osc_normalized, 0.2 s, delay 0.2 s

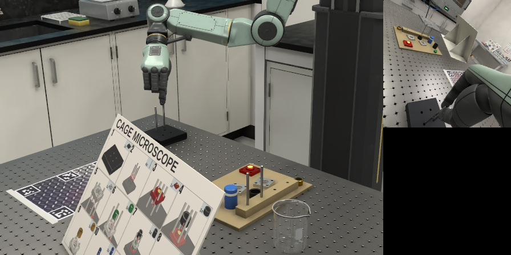R 468 -274 125, 7 7 -99, 74 67 10, 0, tips 19 46 148, 22 66 150, 8 54 76, -13 52 68. Camera 1519 1018 660, -63 -69 -36, -73 68 -3

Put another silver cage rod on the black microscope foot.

[0.001, 0.000, -0.022, 0.000, 0.000, 0.000, 1.00, 0.000, 0.000, 0.000, 0.000, 0.000, 0.000, 0.000, 0.000, 0.000, 0.000, 0.000, 0.000]
